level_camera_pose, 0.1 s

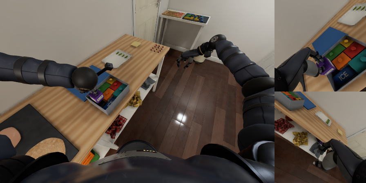R 332 447 542, -1 100 -1, -85 -1 53, 26, tips 15 26 124, 23 67 126, 7 68 125, -10 41 66, -22 39 59. L -233 408 281, 0 100 1, 75 1 -66, 14, tips 15 -35 124, 24 -64 125, 6 -63 125, -10 -42 56, -22 -41 51. Base. Camera 571, 0 82 57, 100 0 0
R583612385499600499415499553026t500500500i500500500m500500500r500500500l500500500 L442602320500600501575501434014t500500500i500500500m500500500r500500500l500500500 B500500500

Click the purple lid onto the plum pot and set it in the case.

R583612386t500499501l500500499 L442605320501600500575500434000t501493498i499504499m500504498l501500501
